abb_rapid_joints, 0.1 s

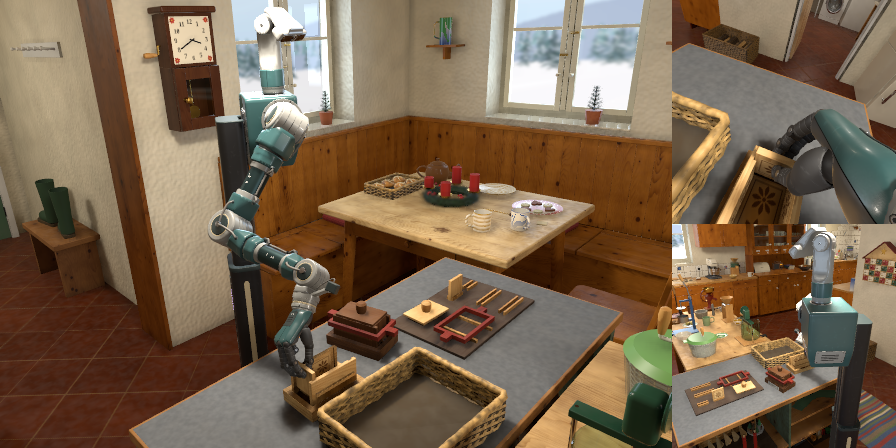R joints -38 12 59 96 -3 -74 115, -18 -647 899, 17 -33 -93, -90 -45 -1, 6, tips 14 36 124, 24 57 125, 6 57 126, -10 43 56, -22 42 51. Torso joints 886. Base. Camera -170 -1648 1632, 22 91 -35, 97 -25 -4
MoveAbsJ [-38.4,12.3,59.1,95.9,-3.2,-74.0,114.5], vmax, fine, tool0;
g_MoveTo 5.6;
Set_thumb [14.4,36.2,124.4];
Set_index [23.9,56.7,125.2];
Set_middle [6.2,56.9,125.5];
Set_ring [-9.9,43.4,55.6];
Set_little [-21.8,41.9,50.9];
Set_torso [886.3];
Set_base [0.0,0.0,0.0];

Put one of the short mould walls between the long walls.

MoveAbsJ [-37.5,12.1,58.1,93.6,-4.4,-72.1,115.4], vmax, fine, tool0;
g_MoveTo 0.0;
Set_thumb [14.9,47.5,121.0];
Set_index [22.7,52.0,123.8];
Set_middle [5.7,50.7,122.8];
Set_ring [-10.1,43.7,55.4];
Set_little [-21.1,41.0,51.7];
